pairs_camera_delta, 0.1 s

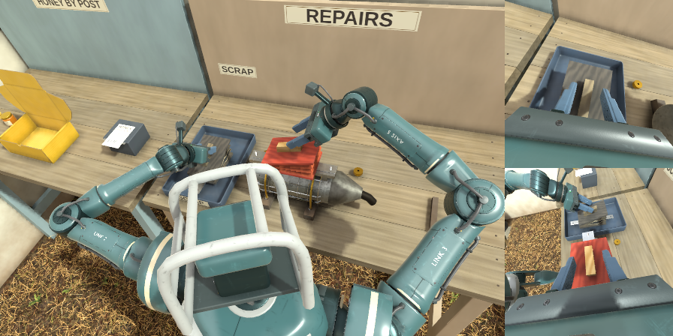R 113 -85 924, -59 29 75, 33 -77 55, 50. L -155 -66 1159, 37 -19 91, 92 19 -33, 45. Base. Camera 921, -13 -64 -76

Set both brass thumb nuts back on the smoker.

R: position x=+46 y=-12 z=-12 rotation rx=+0.5 ry=+4.2 rz=-9.2 | L: position x=+19 y=-25 z=-6 rotation rx=-7.1 ry=-1.2 rz=+1.6 grip=+5 | base forward=+0 left=+0 turn_left=+0.0
